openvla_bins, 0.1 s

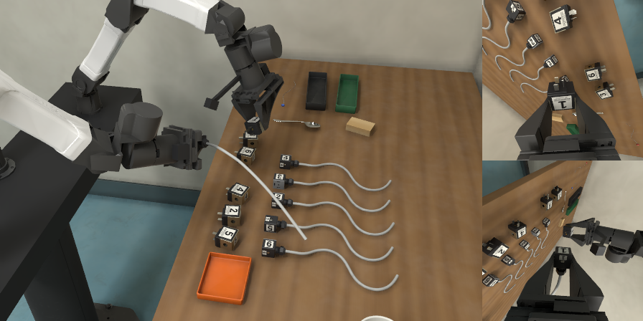R -95 -41 1084, 75 -12 65, 2 -98 -20, 27. L 40 -85 1202, 40 74 53, -72 -10 69, 40. Camera 1610, -1 -79 -61

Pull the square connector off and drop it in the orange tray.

128 133 124 124 124 131 59 127 130 128 131 135 133 101
